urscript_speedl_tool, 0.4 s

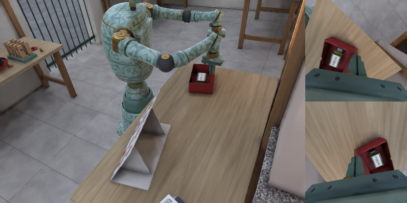R 272 781 1152, 4 100 8, -87 0 49, 2. L 355 784 1459, 0 100 -9, 100 0 -4, 2. Base. Camera 978, -7 64 76, 99 10 0

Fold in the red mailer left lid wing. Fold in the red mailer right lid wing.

speedl(in_tool([-0.015, 0.072, 0.003, 0.17, -0.03, 1.29]), a=5) # right
rq_move(255) # right
speedl(in_tool([-0.017, -0.071, 0.002, -0.16, -0.03, -1.31]), a=5) # left
rq_move(254) # left
set_base([0.000, 0.000, 0.000])
